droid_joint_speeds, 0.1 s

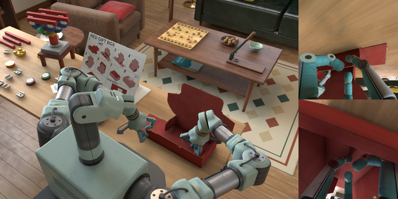R joints 79 26 -95 90 -121 76 54, 544 -57 756, 11 25 -96, -98 18 -6, 11, tips 0 3 144, 16 10 108, -16 10 109. L joints 80 47 -93 133 -144 86 162, 426 133 808, 29 -24 -93, -8 96 -27, 10, tips 0 0 147, 17 -9 109, -16 -9 109. Torso joints 275. Base. Camera -249 -412 1806, 59 46 -67, 62 -79 0

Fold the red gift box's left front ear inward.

[0.00, 0.00, 0.00, 0.00, 0.00, 0.00, 0.00, 0.91, 0.000, -0.010, 0.001, 0.000, 0.000, 0.000, 0.000, 0.000, 0.000, -0.11, 0.08, 0.19, -0.59, 0.64, -0.61, -0.77, 0.93, 0.000, 0.000, 0.000, 0.000, 0.000, 0.000, 0.000, 0.000, 0.000, 0.000, 0.000, 0.000, 0.00]
